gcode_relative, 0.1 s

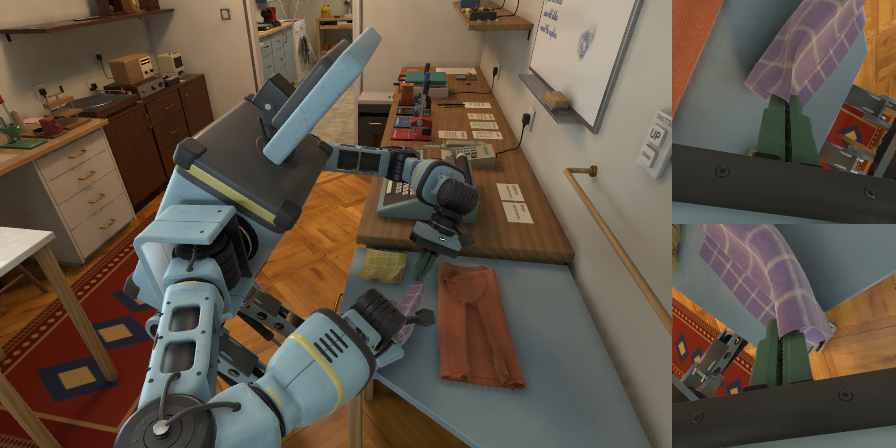R 385 -210 842, -1 53 -85, 53 -71 -46, 2. L 460 -1 841, -35 -40 -85, -86 -22 46, 2. Base. Camera 424 -732 1459, -18 82 -55, 98 19 -4

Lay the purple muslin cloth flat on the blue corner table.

T1 G91 G1 X3.4 Y-1.2 Z-4.0 A-0.1 B-0.2 C-0.1 S3.1
T2 G91 G1 X3.5 Y-1.3 Z-4.0 A-0.3 B-0.4 C0.0 S2.7
